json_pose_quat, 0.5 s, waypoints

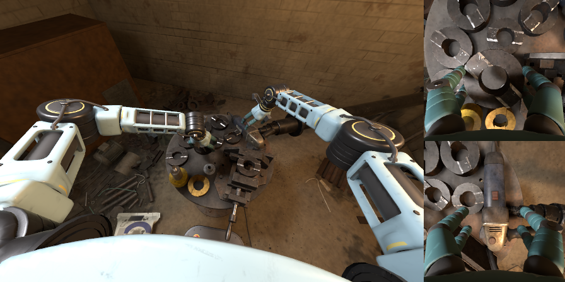R 664 -123 887, 22 16 -96, 55 -83 -2, 84, tips 19 -50 131, 19 50 131, -19 50 131, -19 -50 131. L 503 108 866, 31 -4 -95, -11 -99 0, 90, tips 19 52 132, 19 -54 132, -19 -53 132, -19 52 131. Base. Head 9 54. Camera 129 12 1424, 58 9 -81, 15 -99 0
{"right": {"position": [0.664, -0.123, 0.887], "rotation": [0.048, -0.948, -0.286, -0.130], "gripper": 0.084, "thumb": [0.019, -0.050, 0.131], "index": [0.019, 0.050, 0.131], "middle": [-0.019, 0.050, 0.131], "ring": [-0.019, -0.050, 0.131]}, "left": {"position": [0.503, 0.108, 0.866], "rotation": [0.009, 0.986, -0.056, 0.157], "gripper": 0.090, "thumb": [0.019, 0.052, 0.132], "index": [0.019, -0.054, 0.132], "middle": [-0.019, -0.053, 0.132], "ring": [-0.019, 0.052, 0.131]}, "base": [0.000, 0.000, 0.000], "head": [0.150, 0.941]}

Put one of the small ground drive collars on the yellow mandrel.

{"right": {"position": [0.664, -0.124, 0.926], "rotation": [0.050, -0.946, -0.290, -0.134], "gripper": 0.085, "thumb": [0.019, -0.051, 0.132]}, "left": {"position": [0.503, 0.108, 0.908], "gripper": 0.075, "thumb": [0.019, 0.023, 0.131], "index": [0.019, -0.007, 0.127], "middle": [-0.019, -0.005, 0.125], "ring": [-0.019, 0.004, 0.124]}, "head": [0.147, 0.937]}
